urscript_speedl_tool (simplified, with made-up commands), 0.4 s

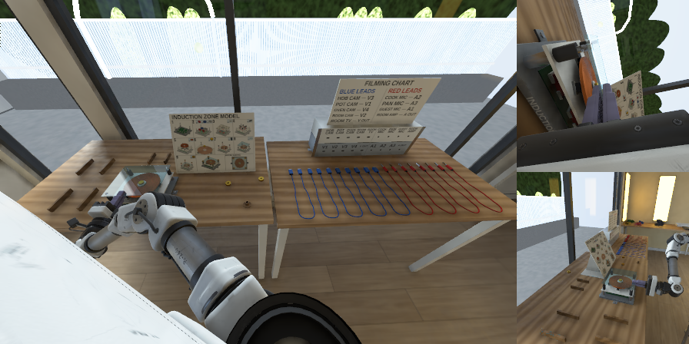R -547 537 444, -6 -1 100, 0 -100 -1, 3. Base. Camera 632, 0 68 73, 100 0 0

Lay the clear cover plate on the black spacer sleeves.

speedl(in_tool([0.001, -0.008, -0.003, 0.00, 0.00, 0.00]), a=5)
rq_move(254)
set_base([0.000, 0.000, 0.000])
